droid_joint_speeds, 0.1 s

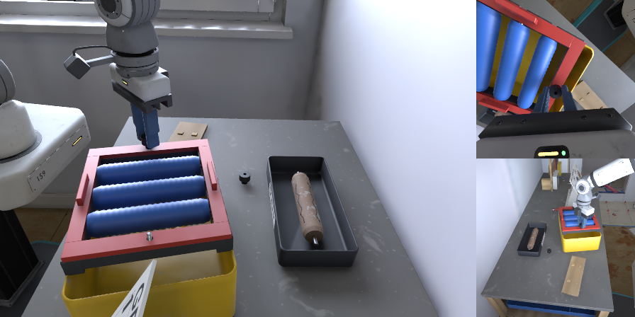R joints 15 11 114 0 56 114, 485 -111 165, 0 0 -100, -78 63 0, 23. Torso joints 452. Camera 713 -589 482, -11 81 -58, 99 16 3

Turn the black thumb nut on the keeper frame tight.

[0.00, 0.00, 0.00, 0.00, 0.00, 0.00, 0.69, 0.000]
